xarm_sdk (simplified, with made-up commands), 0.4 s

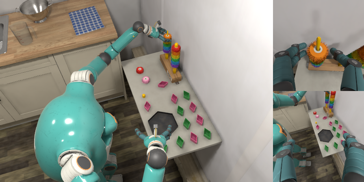R 367 -80 360, 3 81 -58, 100 -5 -2, 126, tips 0 -75 146, 12 74 147, -12 74 147. L 542 676 250, 80 17 -57, 22 -98 1, 63, tips 0 40 145, 12 -40 146, -12 -40 146. Base. Camera 319 -630 1349, -1 62 -78, 100 -7 -7
right.set_servo_cartesian([367.0, -79.7, 359.9, -177.6, -54.5, 85.0])
right.set_gripper_position(850)
right.move_thumb(0.0, -74.9, 145.6)
right.move_index(11.5, 73.6, 146.7)
right.move_middle(-11.5, 73.6, 146.7)
left.set_servo_cartesian([542.2, 675.9, 249.8, 178.9, -55.2, 13.5])
left.set_gripper_position(427)
left.move_thumb(0.0, 40.5, 145.3)
left.move_index(11.5, -39.7, 146.4)
left.move_middle(-11.5, -40.3, 146.1)
base.move(0.0, 0.0, 0.0)

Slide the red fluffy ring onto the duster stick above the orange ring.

left.set_servo_cartesian([490.9, 664.8, 252.6, 179.0, -55.2, 14.0])
left.set_gripper_position(431)
left.move_thumb(0.0, 40.8, 145.3)
left.move_index(11.5, -40.2, 146.4)
left.move_middle(-11.5, -40.7, 146.1)
base.move(0.1, -0.1, 0.0)
